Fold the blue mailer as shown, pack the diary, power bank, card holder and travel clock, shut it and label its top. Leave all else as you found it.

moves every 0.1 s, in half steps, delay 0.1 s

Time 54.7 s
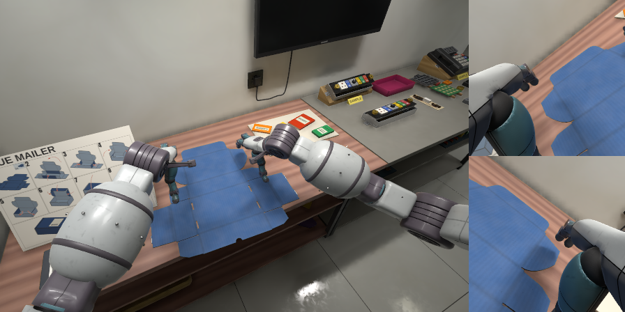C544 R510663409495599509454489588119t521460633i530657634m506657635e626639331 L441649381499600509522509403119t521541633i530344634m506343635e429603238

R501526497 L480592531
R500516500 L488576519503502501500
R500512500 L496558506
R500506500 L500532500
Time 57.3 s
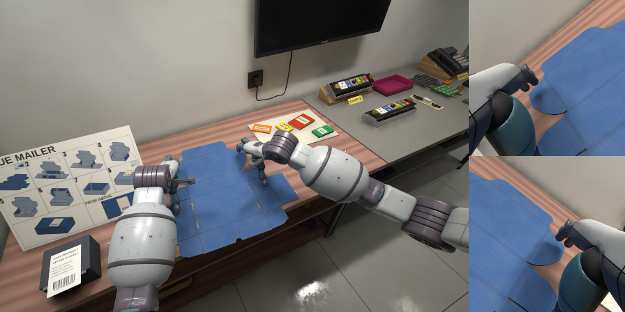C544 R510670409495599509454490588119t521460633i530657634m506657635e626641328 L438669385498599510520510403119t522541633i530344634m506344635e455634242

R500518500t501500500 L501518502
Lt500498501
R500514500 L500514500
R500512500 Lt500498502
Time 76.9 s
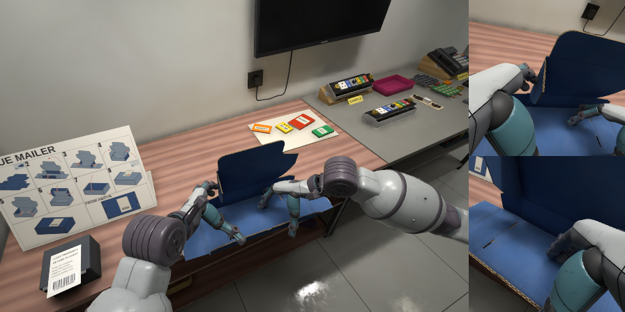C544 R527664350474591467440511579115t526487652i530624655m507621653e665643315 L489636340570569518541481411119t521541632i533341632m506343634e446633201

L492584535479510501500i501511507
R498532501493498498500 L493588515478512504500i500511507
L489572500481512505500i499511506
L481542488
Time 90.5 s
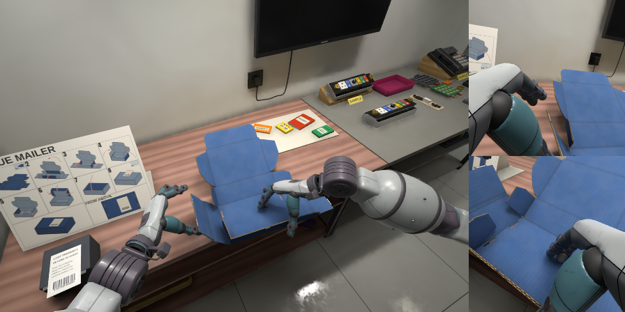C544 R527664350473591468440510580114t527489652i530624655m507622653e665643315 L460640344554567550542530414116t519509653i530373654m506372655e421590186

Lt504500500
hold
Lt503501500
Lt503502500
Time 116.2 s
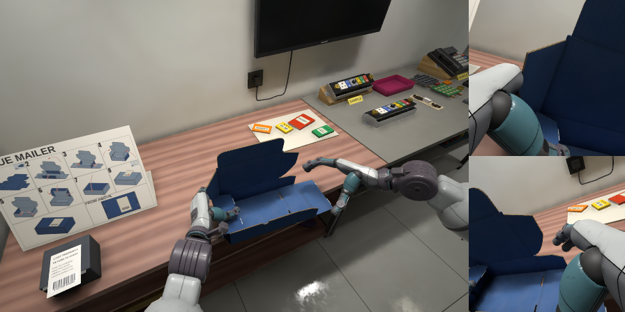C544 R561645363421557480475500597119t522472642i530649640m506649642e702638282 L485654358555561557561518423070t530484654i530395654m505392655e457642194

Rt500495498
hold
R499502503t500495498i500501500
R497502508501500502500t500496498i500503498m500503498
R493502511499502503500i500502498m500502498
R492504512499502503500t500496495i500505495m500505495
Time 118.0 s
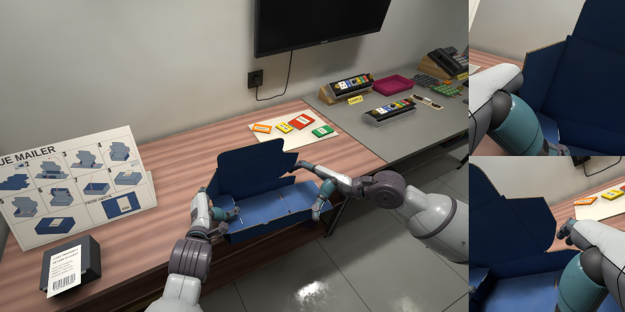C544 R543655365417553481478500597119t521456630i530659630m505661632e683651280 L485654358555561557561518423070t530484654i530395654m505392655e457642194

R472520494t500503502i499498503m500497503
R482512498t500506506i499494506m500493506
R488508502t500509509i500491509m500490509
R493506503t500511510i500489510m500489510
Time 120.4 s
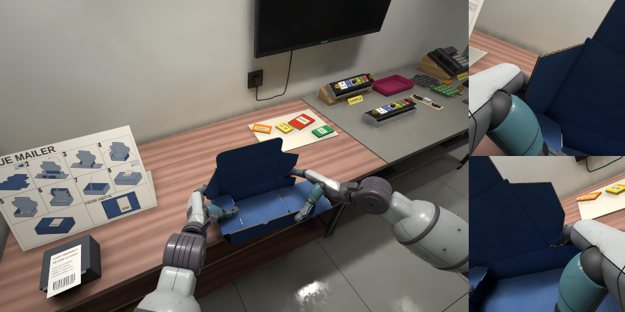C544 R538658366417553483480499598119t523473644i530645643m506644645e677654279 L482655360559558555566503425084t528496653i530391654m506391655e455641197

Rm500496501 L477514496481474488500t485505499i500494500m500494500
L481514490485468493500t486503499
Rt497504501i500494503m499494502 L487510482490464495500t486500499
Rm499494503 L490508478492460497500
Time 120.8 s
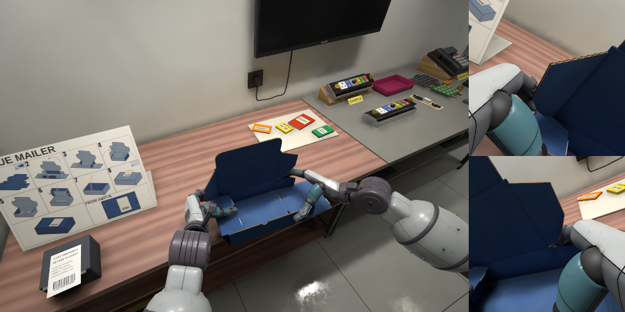C544 R538658366417553483479499598119t523475645i530644644m507643646e677654279 L478657359552560562582488444098t523504653i530385654m506385655e469651198

Ri499494503 L491508478491460499500t487496499
L493510477494460500500t489495499e584542502
Rt497502501 L497508475496460500500t489494499
Rt498504501i500494503m499495502 L499508475496460501500t490493499
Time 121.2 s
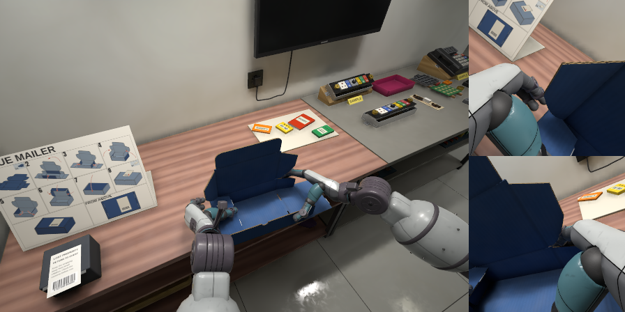C544 R538658366417553483479499598119t523476645i530642645m507641647e677654279 L477657355536561571593483468099t520504653i530385654m506385655e483658199

L499506475496458501500t491493499
Rm499494502 L502506476496458501500t492492500e594526516
Rt498503501i499494503 L502506478496462501500e563514514
L499508485497476503500t493492500e526506507
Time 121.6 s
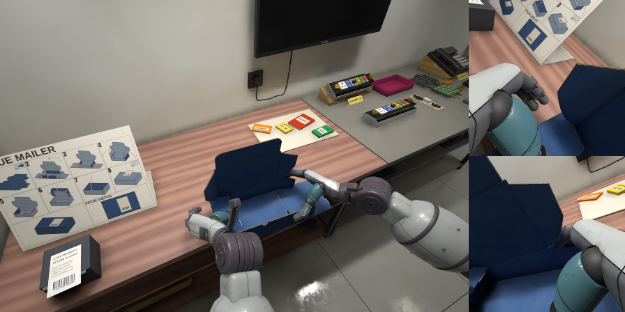C544 R538658366417553483479499598119t523477645i531642646m507641648e677654279 L477657350514562577598481497097t518502652i530385654m506385655e503665202

L495508493t494492500e504502500
Lt495491500e497500497
Lt495490501
L497508497499500503500t499491501i500502500m500502500
L499508498t502491501i500506500m500505500
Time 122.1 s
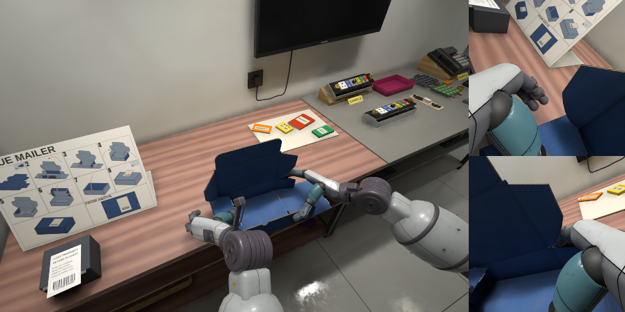C544 R538658366417553483479498598119t523478645i530642646m507640648e677654279 L477657349508563577598482504097t519503652i530385654m506385655e507666204

L502506499t502488501i500509500m500508500
Lt501486501i500511500m500510500
L502506499t500486500i500511500m500511500
L503506501t500486500i500505500m500510500
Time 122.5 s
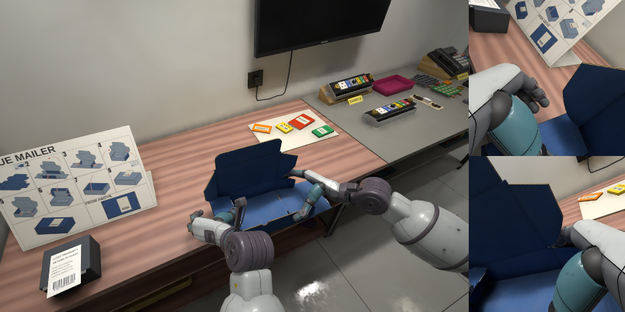C544 R538658366417553483479498598119t523478645i530642646m507640648e677654279 L477657349508563577598482504086t522499653i530393654m506392655e508666203

L501504502t499486500i500505500m500505500
Lt499486500i500504500m500504500
Lt499494501i500503500m500501500
Lt500483500i500508499m500505499
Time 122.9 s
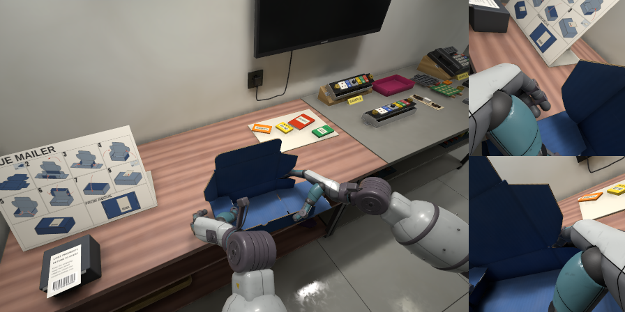C544 R538658366417553483479498598119t523478645i530642646m507640648e677654279 L479657349508563577598482504072t522494653i530402654m506402655e508666203

Lt501469498i500516498m500509498
Lt502459495i500521496m500512497
L494506500t501459494i500517497
Lt501460492i499516496m500510498
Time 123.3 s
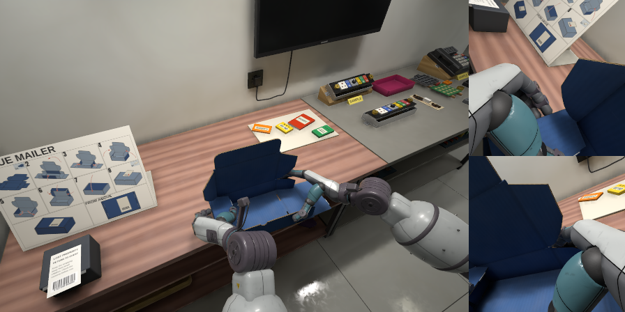C544 R537658365417553483479498598119t524478646i530642646m507640648e676655279 L479657349509563577598482504053t523487654i530414653m506412652e508666203

Lt501461492i499518496m500508499
Ri499496502m499495502 Lt502461491i499519495m500507499
Lt502459491i500520495m500506500
Lt503458491i500521495m500506500
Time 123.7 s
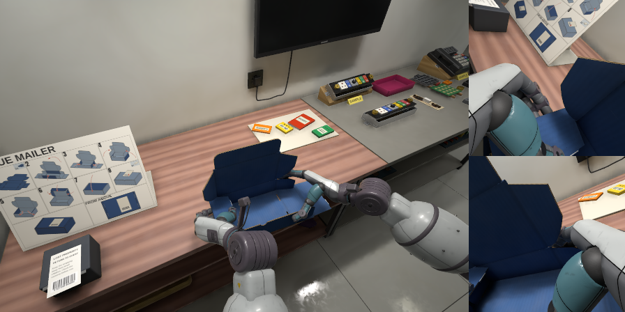C544 R537658365417553483479498598119t524477646i530642646m507640648e676655279 L479657349509563577598482504047t522485654i530415653m506419651e509666204

L491502499t503457490m500506499
L495500498t503456489i499521494m500506498
L497496497t503458490m500506498
Rt496505502i500494503m499493502 L497494497t503461492i499519495m500505499
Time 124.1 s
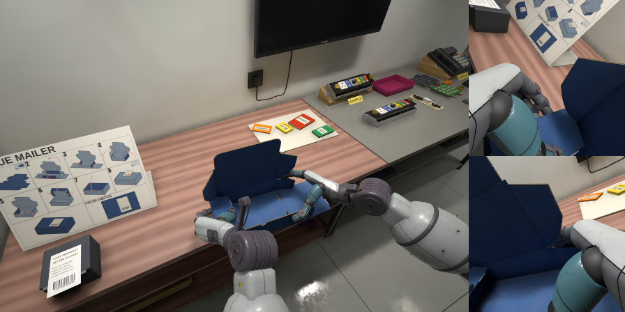C544 R537658365417553484479498598119t524477646i530642646m507640649e676655278 L479657349508563577598482505046t522485654i530416654m506421652e509666204

Lt503465493i500517495
Lt503467494i500516496m500504499
Lt502471495i500514497m500503499
Lt502473496i500512497
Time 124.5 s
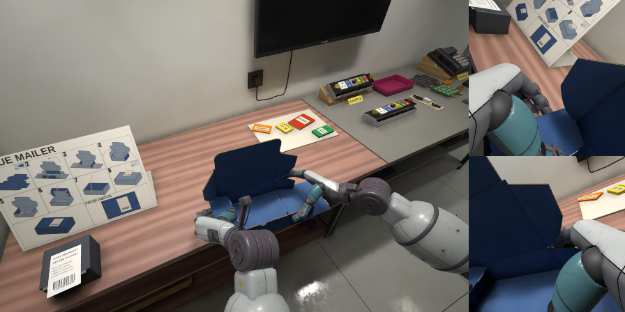C544 R537658366417553483479498598119t524477646i531641647m507639649e676655279 L479656349507563577598483505046t522484654i530415654m506420653e509666204

Lt502475497m501502500
hold
Lt502473496i500514497m501504499
L497500499m500504499
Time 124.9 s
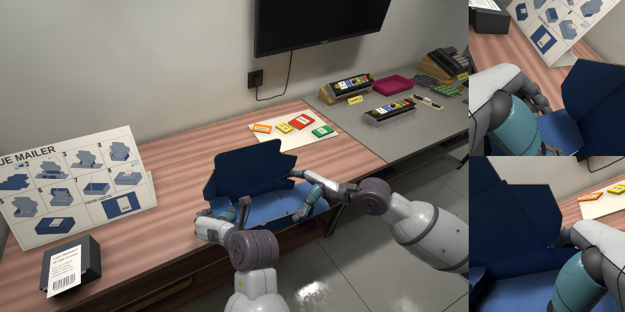C544 R537658365417553483479498598119t524477646i531641647m507639649e676655279 L479656349507563577598483505047t522484654i530415654m506419653e509666204

hold
L503498501498500507500
L510496505494500517500e492498507
L519498506492496524500t501475496e486498509
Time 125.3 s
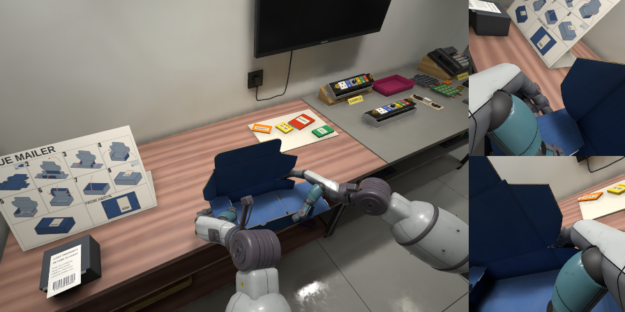C544 R537658365417553483479498598119t523477646i530641647m507639649e677654279 L480656349503565576599488506046t523483654i530413655m506419654e509666205

L523504504495490527500i500514496e482498509
L522510500498484524500t500470495i500521494m500509497e497500510
L521512499501478519500t501470494i500523493m500510496e510502515
L521516499499474515500t501465492i499530491m501514494e507502525
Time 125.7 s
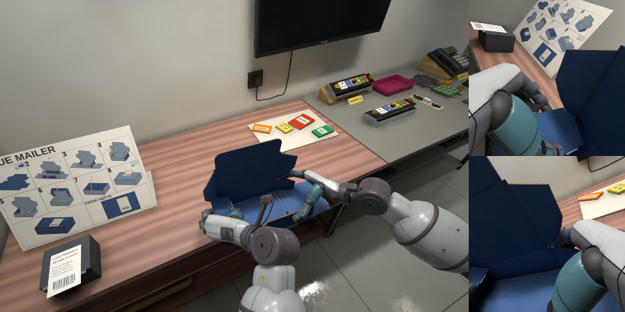C544 R537658365417553483479499598119t522478646i531641647m507639649e677654279 L483656348486566574599503516044t523478653i530410656m505416655e508666207

L518522497494472513500t502466492i499531490e499500537
L513522499493476511500t502467492i499533490m501517493e499500537
Rt500505502m497494502 Lt502465491i500531491m500516494e505500524
L505522502495488508500
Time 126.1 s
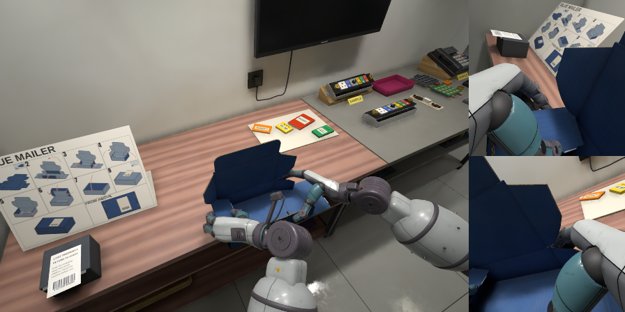C544 R537658365417553482477499597119t522478646i531641647m508639649e678654280 L484657347477566571596506526044t523475652i530407656m506412656e505666211

Rt500506502i499493503m497493502
hold
L503520503
hold
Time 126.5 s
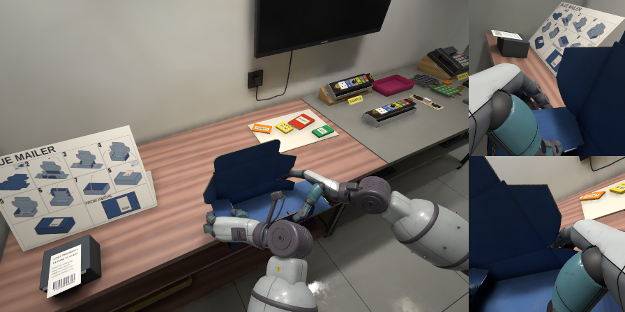C544 R537658365417553482477499597119t522478646i531641647m507638650e678653280 L484657347477567571596506526044t523474652i532407657m506412656e505666211

hold
L501510502500494504500t501470493i498529492m500515495
Rt500506502 L498502501501500497500t500486498i499513498m500507498
L493498498503506484500t501500500i501500500m500499500
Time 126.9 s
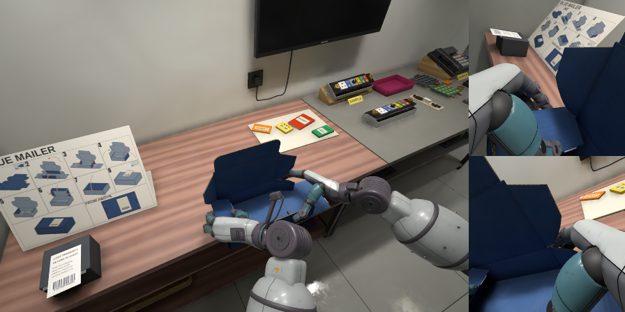C544 R537658365417553481477499597119t522478646i531641647m507638650e678653280 L484657347479567571597504524044t523475652i531407656m506412656e505666211

L490498497506512472500t501500500i501499500e487496482
L489498498508514465500t501500499i501498500m500499500e480494475
L488496496509516460500m500499500e477492474
L489498498508520459500t500502500i500498500e475492473
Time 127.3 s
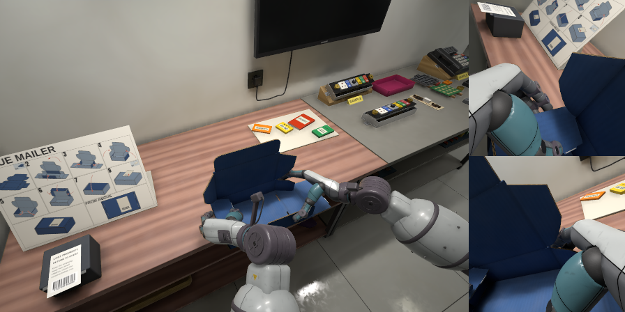C544 R538658365417553482477498597119t523478647i531641647m507638650e678653280 L483656346505565576597477512048t523475652i532405656m506409656e501664205

L489500498509520460500t500506500i499495499m500495499e476492475
L498500501505512474500t499505501i499497499m500493499e488496485
L510502503t499503501i498500499m499494499
L517504504t499500501i499503499m499497499
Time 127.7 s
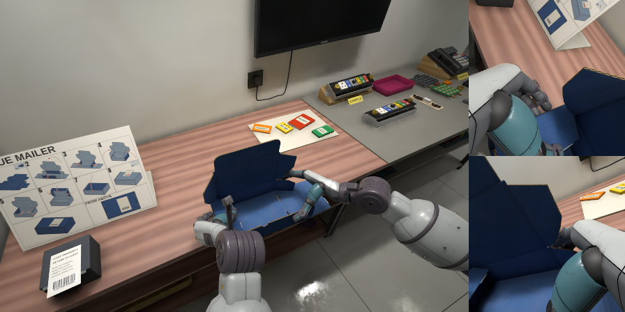C544 R537658365417553482477498597119t523478647i530641647m507638650e678653280 L483655346524559577591459502057t523480653i531402656m506404655e497663202

L517504504t499498500i499504499m499499499
Rt501507502 Lt499498500i499506499m500502499
Li499509499
L508506503i499510499m500505499
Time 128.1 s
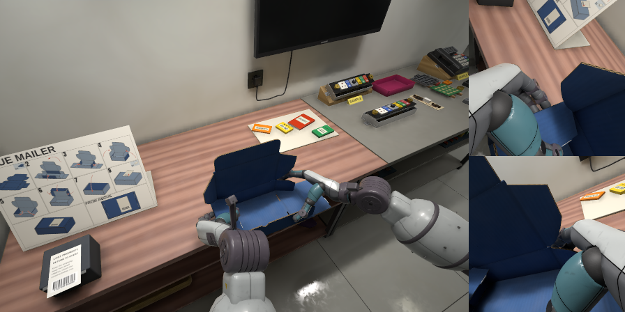C544 R538658365417553482477499597119t523478647i530641647m507638650e678653280 L484655346524559577592460503058t522479653i530399655m506401654e499664203

Li499511499m499505500
L508504503i499512499m499506500
Li499513499m499506500
Li499513499m500507500
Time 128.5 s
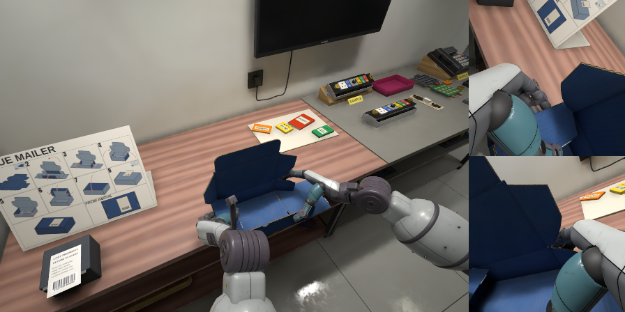C544 R538658365417553481477498597119t523478647i530641647m507638650e678653280 L484655346523559577592460503056t522479653i530401655m506403654e499664203

Li499513498
Li499513498m500506500
Li499513498
hold
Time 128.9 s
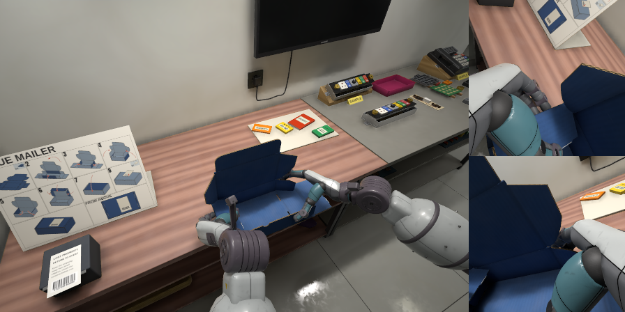C544 R538658365417553481477499597119t522478646i530641647m507638650e679653281 L484655346523559577592460503054t522479653i530404654m506405654e499664203

Rt501506502i499494503m498495502 Li500513498m500505500
Rt501502501i500498501m499498501
Rt500499500i501500500m500500499
Ri500500499m500500499 Li499513499
Rt500499499i500500499m500500499
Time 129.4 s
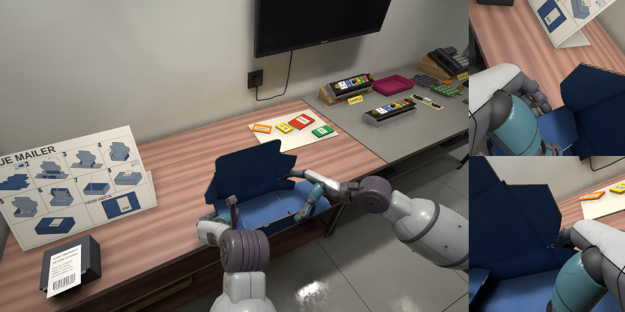C544 R538658365418553481477499597119t522477646i531642647m508639649e679653281 L484656347524559577592460503051t522479653i530408654m506407654e499664203

hold
Rt501501500 Li500509499m500502500
Rm499499501 Li500508499
Rm498498501 Li500507499m500501500
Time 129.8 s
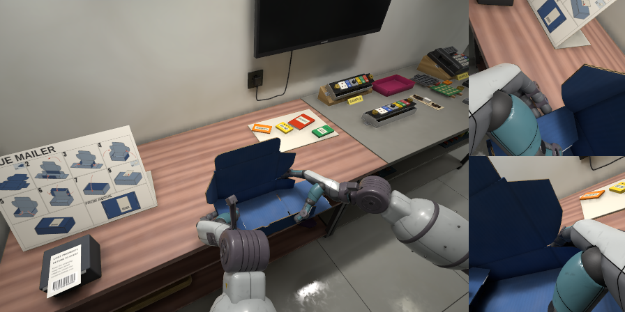C544 R538659365418554481477499597119t522475645i530643646m508641648e678653281 L484655347524559577592460503049t522478653i530409655m506408654e499664203

Ri500499501 Lm501500500
Rt501502501m498497501 L510504503499498509500i499506498
L511508502500496522500
Rt501503501 L511510502501494530500i499505499m500499500e507504497
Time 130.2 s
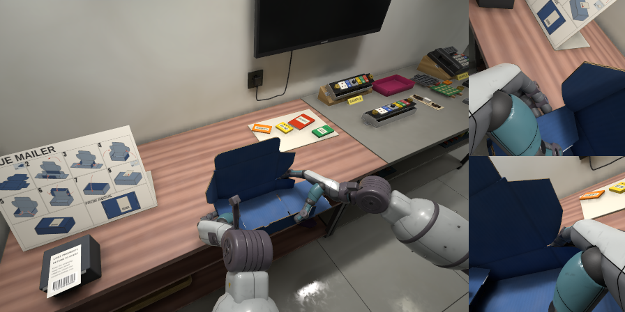C544 R538659365418554481477499597119t522475645i530643646m507641649e678653281 L485656347518561577594467504050t521478653i530408654m507408654e500664203

Ri500499501m499497501 L511512502499492530500t500499500i500506499m499500500e509504501
L510512503496490529500m499500501e515504507
Rt500503501m498496501 L510512503494490530500i500504500e519504510
L509514501494488528500t500497500i499502500e520504514
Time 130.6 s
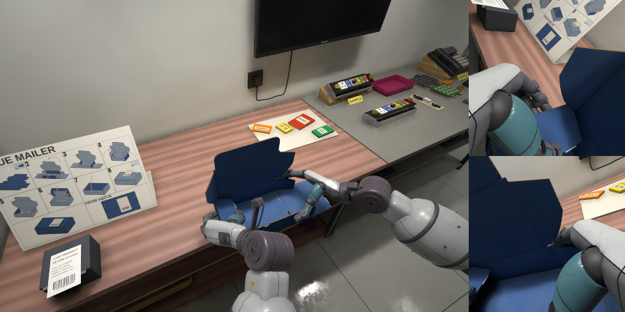C544 R538659365418554481477500597119t523476645i530643646m507640649e678653281 L485658347499565576599489511049t522478653i530408654m506408655e502665204

Rt500503501 L507514502494486528500t500490499i499506500m500503499e521506516
Ri501498501 L505514502493484526500t501480497i499512498m500506498e523506521
Rm499496501 L504514500492482524500t502476495i500516497m500508498e524506525
L503512501494486517500t502485496i500512497m500504498
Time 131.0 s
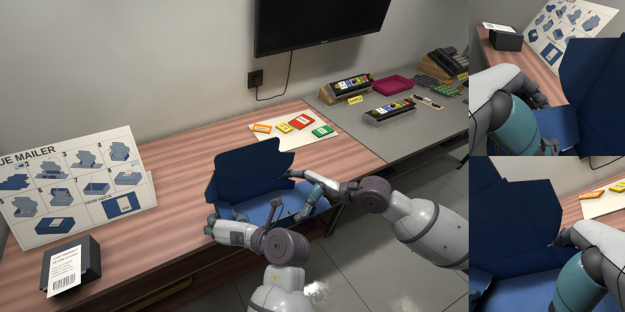C544 R538659365418553481477500597119t523477645i530643646m506640649e678653281 L486660347481566572598506520036t521468652i530411654m506412654e506666206

Lt501493499i499511498m500504500
Ri501498500 Lt501499500i499508499
Lt501502501i499506499m500500501
Rt499502501i501498500 Lt501502501i499504500
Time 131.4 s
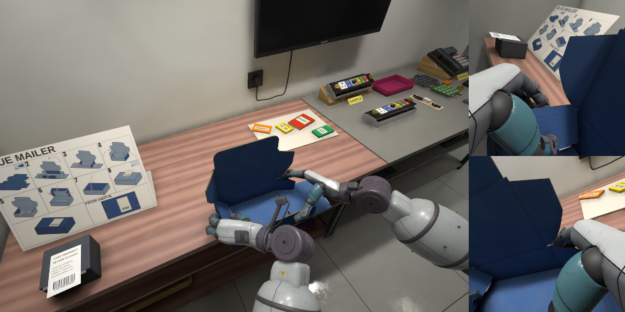C544 R538659365418553481477500597119t523477646i530642646m507640649e678653281 L486661347474566570596512524031t521466652i531412654m506416653e508666209

Rm500496501 Lt501502501
Lt501503501i499503500m500498501
Rm500495501
Lt500503500i499502499
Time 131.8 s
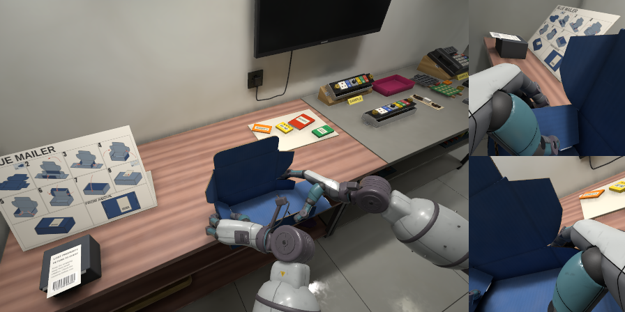C544 R538659365418553481477500597119t522476646i530642646m507640649e678653281 L486661347474566570596512524033t522467653i530412655m506414654e508666209

Lt499503500
Ri500498501
Rm499496501 Lt499503501i500502500
Ri500499501 L503506501501496502500t499501501i500504500e495500504
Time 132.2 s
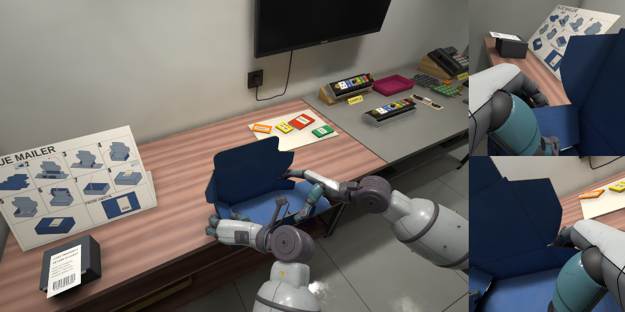C544 R538659365418553481477500597119t522476646i530642646m507639649e678653281 L486661347474566570596512524035t522469652i530412654m506414654e508666209

L503512501500490504500t499497500i500508499m500502500e486496518
L501516502497484508500t500492498i499511498m500503499e485496529
L500518504497482508500t499496499i499507499m500502499e504500533
L500520504498484505500t500491498i499510498m500503499e519502527
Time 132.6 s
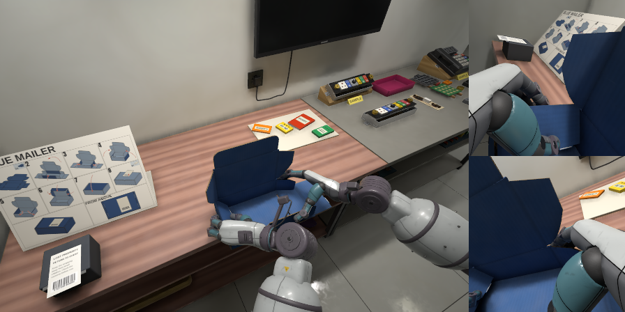C544 R538659365418553481477500597119t522477646i530642646m507639649e678653281 L486662347466566568594516532030t522466652i530415654m506416654e505666212

L497516503497490503500t501481495i499516495m500506498
L494514500t502476492i499521493m501508497
Ri501498501 L494514500
L495512498t504478492i499521493m500508498
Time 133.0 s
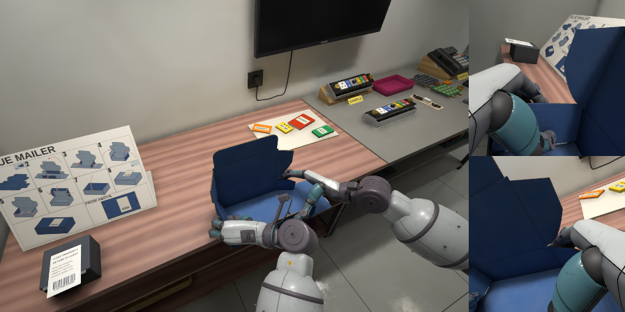C544 R538659365418553481477500597119t522477646i530642646m507639649e678653281 L485664347461565565591518537016t520458650i530420652m506421652e508666215

L495512498499500503500i499520494
L495512498t505478492i499520494
Lt505476492i500520494m500505499
L496512500499498496500t505475491i500520494m501505499
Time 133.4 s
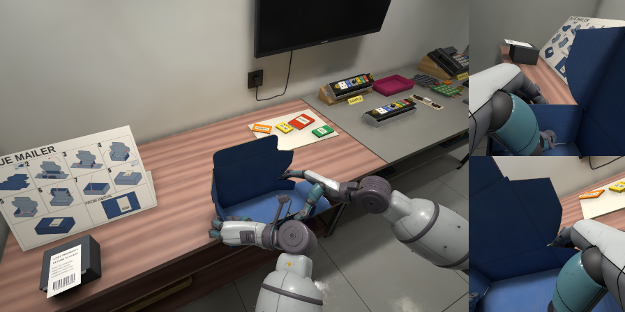C544 R538659365418553481477500597119t522477646i530642646m507639649e678653281 L484664347460565565591519537014t520458651i530423652m506425652e507666215

L493512498501498491500t505474491i499521494m501506499
L490510497504500488500t505473490i498521493m500507498
L489508498503500486500
Rt499502500 L489508498503500486500t506470489i499520493m500507498
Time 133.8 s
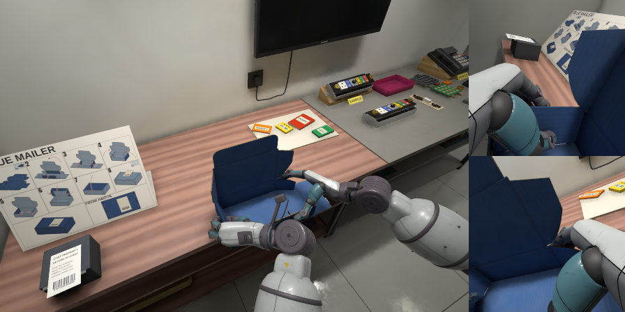C544 R538659365418553481477500597119t522477646i530642646m507639649e678653281 L484664346465566567592511537012t519459652i530426653m506427652e508666214

hold
Lt508468488
Ri500497501
hold
Rm499495501
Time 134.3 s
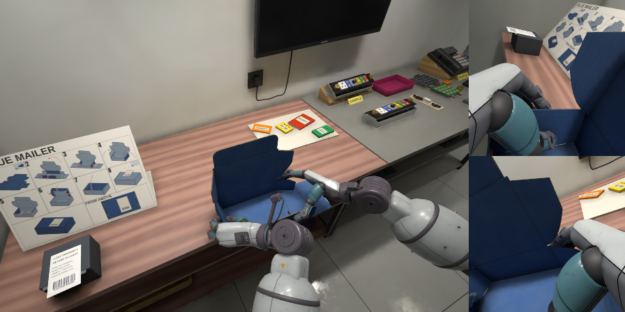C544 R538659365418553481477500597119t522477645i530642646m507639649e678653280 L483664346468566568593507537012t519460652i531428653m506428652e509666213

hold
Lt509467488i498517494
Rt498502501
Ri501498501 L494510500499498498500
L494508500502498493500e497500499
L493508498502500489500t511467487e493498498
L493506498503500486500e486498497
Rt499502501 L496506500502500489500
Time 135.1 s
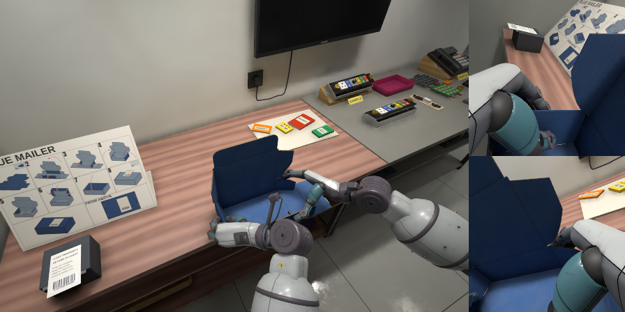C544 R538659365418553481477500597119t522477646i530642646m507639649e678653280 L483664346471566569593502537012t518460653i529428653m506427652e508666213

Le491498499
hold
hold
hold
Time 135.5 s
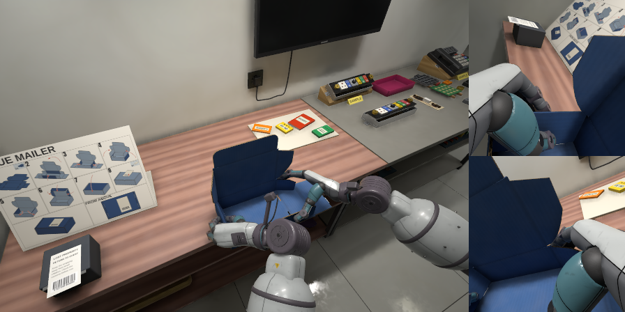C544 R538659365418553481477500597119t522476646i530642646m507639649e678653280 L483664346474566570593497537012t518460653i530429653m506427652e506666213

Lt513467487i500515494
Ri500499501m499496501
hold
Rt500503501
Ri501498501 L498506501498500501500t513466486
L498506501497500508500
L499506503493498515500
L501506502492498518500
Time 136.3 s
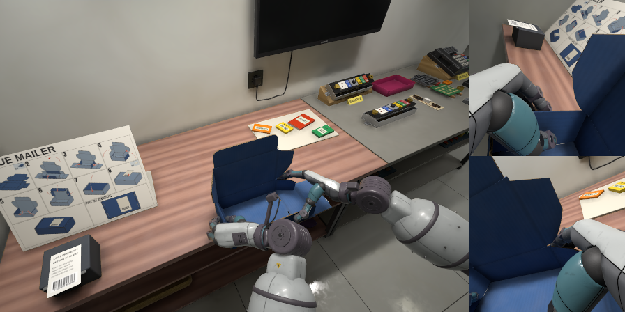C544 R538659365418553481477500597119t522476646i530642647m507639649e678653280 L483664346470566568593504537012t519460653i531428653m506427652e506666213

L501508502492500518500t514467486e488496507
L499508503492500518500e484496508
Rt499503500 L498508501493500515500
L496506501495500510500t512469487i498519492m500506497
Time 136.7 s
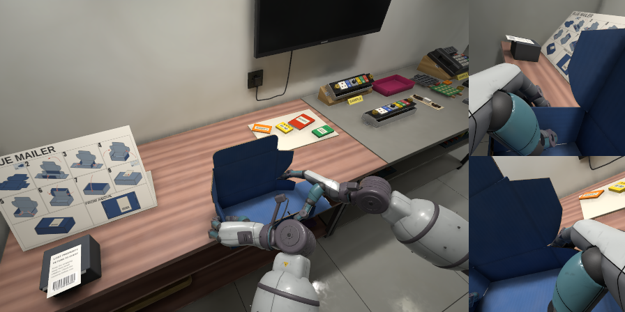C544 R538659365418553481478500597119t522477646i530642647m507639649e678653280 L484664346462566565592516537011t522458652i531426654m506427653e504665215

Ri501498500 Lt511467487i498522492m500509497
hold
hold
Rm499496501
Rt499502501
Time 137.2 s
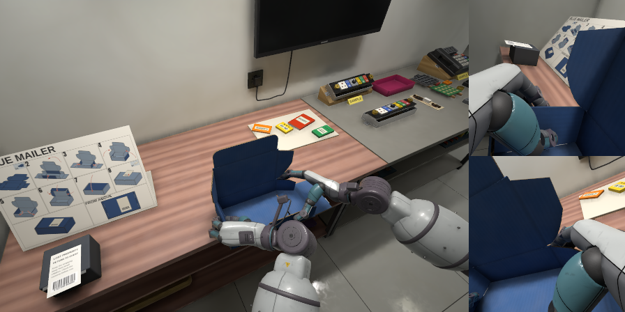C544 R538659365418553481478500597119t522477645i530642646m507639649e678654280 L484664346461565565591519536011t522459653i530426654m506428653e503665215

R497504499500500500500t497499501i501501499m499499499
R499502498500498500500m499500499
R499502498500496500500t504497499i501502498m499501498
R499500498500496500500t499496498i500503498m499503496
R501498497503494501500t498498498i500501499m499502497
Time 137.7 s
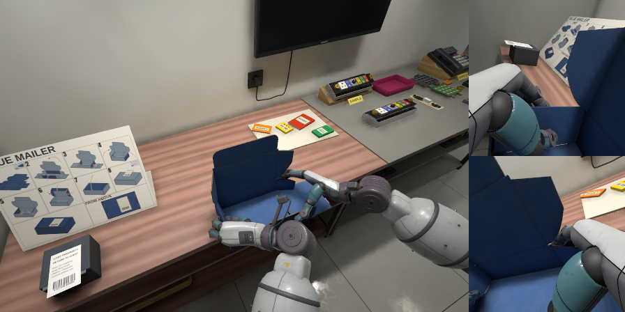C544 R538659365418554479475500597119t524473645i530645644m506643646e679652282 L484664346461565565591519536011t522459653i530426654m506428653e503665215

R500498496503494501500t495494496i500504497m499505495
R506494500500496500500t498495496i501502498
R520484507t494492493i502505495m499507494e531476520
R534478517t496495495i501503498m500503498e540470521
